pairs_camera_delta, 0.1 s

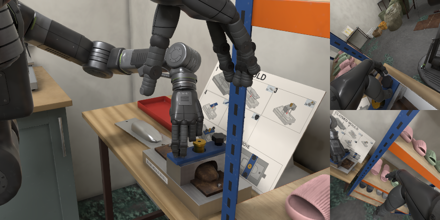R 34 -37 414, 1 93 37, 92 -15 37, 96, tips 15 -12 123, 21 106 124, 4 106 125, -13 107 122, -28 104 102. L 34 89 834, 0 93 37, -1 -37 93, 44, tips 15 -18 124, 24 -76 125, 6 -77 125, -9 -40 65, -21 -39 59. Base. Camera 524, -1 -93 -37

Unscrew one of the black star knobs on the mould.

R: position x=-1 y=-1 z=+1 rotation rx=+0.0 ry=+0.0 rz=-0.1 | L: position x=+0 y=-1 z=+1 rotation rx=+0.0 ry=+0.1 rz=-0.1 grip=+1 thumb thumb_x=-1 thumb_y=+0 thumb_z=+0 index index_x=+0 index_y=+0 index_z=+0 middle middle_x=+0 middle_y=+0 middle_z=+0 little little_x=+0 little_y=+0 little_z=+0 | base forward=+0 left=+0 turn_left=+0.0
